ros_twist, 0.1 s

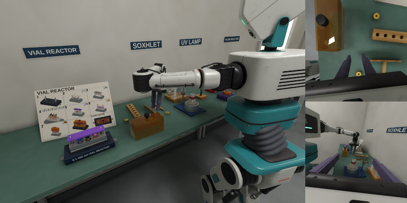R 449 -102 1085, -8 99 -7, 100 8 3, 128. L 373 444 911, -6 13 -99, 89 46 0, 39. Base. Camera -448 614 1331, 90 -17 -41, -20 -98 -5

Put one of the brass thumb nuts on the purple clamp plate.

right_twist: {linear: {x: 0.000, y: 0.000, z: 0.000}, angular: {x: 0.00, y: 0.00, z: 0.00}}
right_gripper: {position: 0.128}
left_twist: {linear: {x: 0.105, y: -0.201, z: -0.066}, angular: {x: -0.24, y: -0.10, z: 0.08}}
left_gripper: {position: 0.039}
cmd_vel: {linear: {x: 0.000, y: 0.000}, angular: {z: 0.00}}
